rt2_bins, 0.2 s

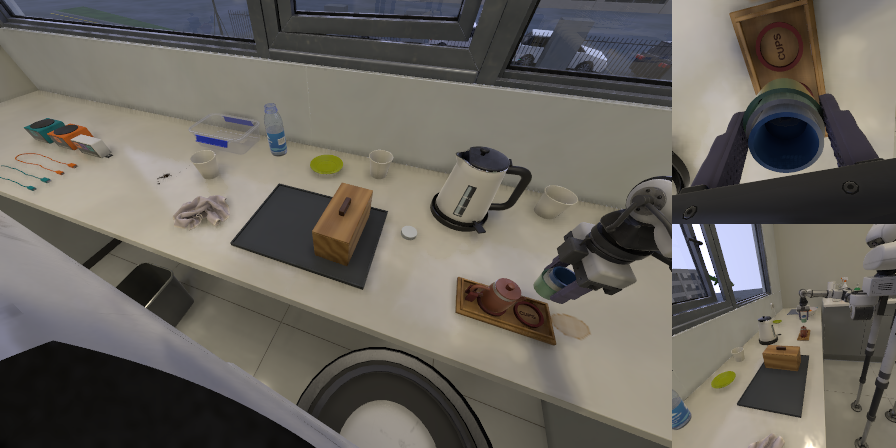R 642 -256 159, 0 0 -100, -99 -11 0, 56. Base. Camera 240 35 600, 59 30 -75, 45 -89 0

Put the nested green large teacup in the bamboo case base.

0 129 114 94 128 128 128 148 128 128 128
